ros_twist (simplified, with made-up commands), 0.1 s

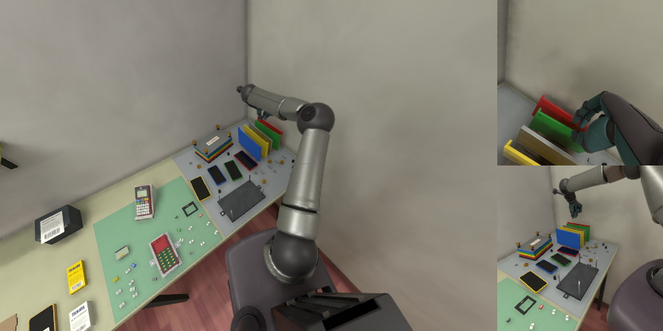R 734 -165 1058, 8 -3 -100, 43 -90 7, 9, tips 15 35 124, 23 59 125, 6 59 126, -10 40 66, -22 39 60. Base. Camera 15 132 1633, 58 -17 -80, -28 -96 0

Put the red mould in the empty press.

twist: {linear: {x: -0.021, y: -0.002, z: -0.010}, angular: {x: 0.05, y: 0.11, z: 0.00}}
gripper: {position: 0.008}
thumb: {thumb_x: 0.000, thumb_y: 0.000, thumb_z: 0.000}
index: {index_x: 0.000, index_y: 0.000, index_z: 0.000}
middle: {middle_x: 0.000, middle_y: 0.000, middle_z: 0.000}
ring: {ring_x: 0.000, ring_y: 0.000, ring_z: 0.000}
little: {little_x: 0.000, little_y: 0.000, little_z: 0.000}
cmd_vel: {linear: {x: 0.000, y: 0.000}, angular: {z: 0.00}}
